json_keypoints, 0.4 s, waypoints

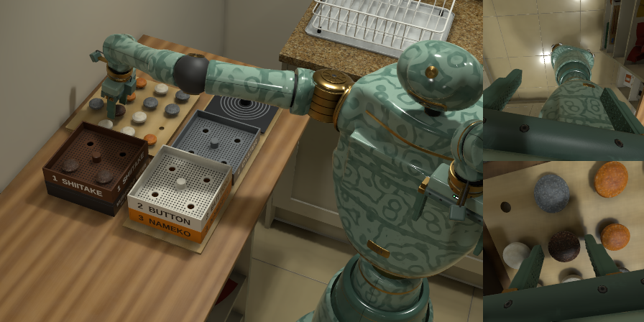R 204 -813 42, 4 -14 -99, -96 -29 0, 57. L 309 162 377, 0 0 -100, 0 -100 0, 110. Base. Camera 1183 330 1327, -57 -41 -71, -62 78 5
{"right": {"points": [199.3, -797.0, 161.3, 241.4, -801.9, 42.5, 167.3, -824.7, 42.5]}, "left": {"points": [308.8, 162.0, 497.1, 308.8, 96.7, 377.3, 308.4, 226.7, 377.0]}, "base": [0.0, 0.0, 0.000]}

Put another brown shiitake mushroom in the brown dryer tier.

{"right": {"points": [199.7, -797.2, 156.9, 233.3, -804.9, 38.2, 176.4, -822.3, 38.2]}, "left": {"points": [308.9, 162.3, 497.1, 308.8, 97.0, 377.3, 308.4, 227.0, 377.0]}, "base": [0.0, -0.1, 0.001]}
